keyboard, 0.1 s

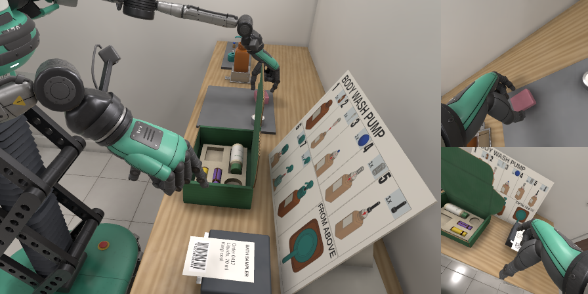R -71 346 385, 2 97 24, 100 1 -10, 72, tips 15 -12 123, 15 105 124, 6 44 75, -10 40 66, -21 39 60. L 169 474 1020, -12 99 -1, -99 -12 -7, 35, tips 15 -12 125, 15 -82 125, 6 -43 74, -10 -40 66, -22 -39 60. Base. Camera 535, 2 59 81, 100 -4 0

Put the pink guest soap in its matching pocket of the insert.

R> x1 L> f3
